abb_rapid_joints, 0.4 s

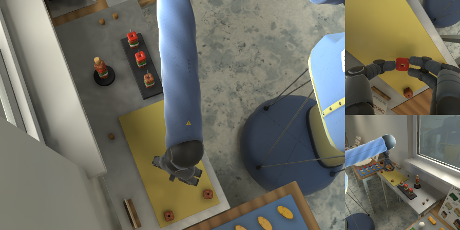R joints 104 5 -110 101 -69 10 35, 675 153 56, 1 0 -100, -86 51 -1, 27, tips 0 -26 159, 15 24 160, -15 23 160. Torso joints 624. Base. Camera 717 325 1342, -4 -28 -96, -99 15 0
MoveAbsJ [104.4,5.2,-109.8,100.5,-69.3,10.0,35.4], vmax, fine, tool0;
g_MoveTo 27.3;
Set_thumb [0.0,-26.2,158.5];
Set_index [15.2,23.9,160.1];
Set_middle [-15.2,23.3,159.7];
Set_torso [623.9];
Set_base [0.0,0.0,0.0];

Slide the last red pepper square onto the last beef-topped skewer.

MoveAbsJ [110.2,12.5,-109.9,105.3,-70.4,14.6,21.6], vmax, fine, tool0;
g_MoveTo 12.7;
Set_thumb [0.0,-23.9,157.7];
Set_index [15.2,22.3,159.4];
Set_middle [-15.2,21.5,159.1];
Set_torso [622.7];
Set_base [-0.2,0.1,0.0];
